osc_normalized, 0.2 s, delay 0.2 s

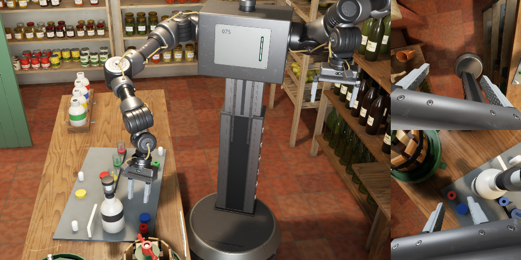R 670 -255 159, 33 -3 -94, -10 -100 0, 49. L 430 344 504, 0 0 -100, 0 -100 0, 110. Base. Camera 1708 202 1187, -81 -20 -55, -24 97 1

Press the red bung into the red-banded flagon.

[0.032, 0.033, -0.171, -0.001, -0.003, -0.021, 0.11, 0.000, 0.000, 0.000, 0.000, 0.000, 0.000, -1.00, 0.000, 0.000, 0.000]
